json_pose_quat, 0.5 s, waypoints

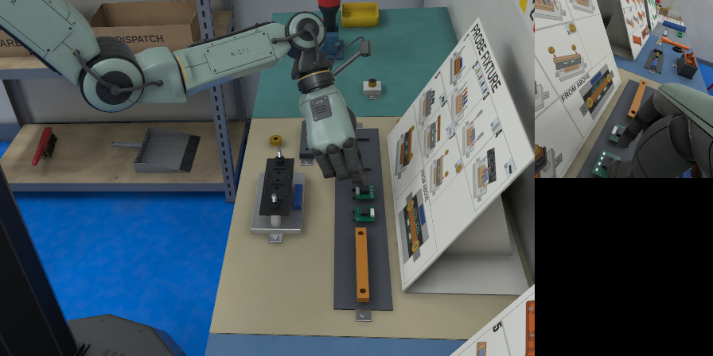R 606 288 60, 33 10 -94, 29 -96 0, 9, tips 19 36 149, 21 76 150, 8 53 89, -13 48 80. Camera 841 -585 771, -34 71 -62, 92 37 -8
{"arm": {"position": [0.606, 0.288, 0.060], "rotation": [0.025, -0.974, -0.143, -0.171], "gripper": 0.009, "thumb": [0.019, 0.036, 0.149], "index": [0.021, 0.076, 0.150], "middle": [0.008, 0.053, 0.089], "ring": [-0.013, 0.048, 0.080]}}

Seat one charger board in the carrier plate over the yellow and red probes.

{"arm": {"position": [0.615, 0.291, 0.029], "rotation": [0.026, -0.974, -0.144, -0.171], "index": [0.021, 0.077, 0.150], "ring": [-0.013, 0.049, 0.080]}}
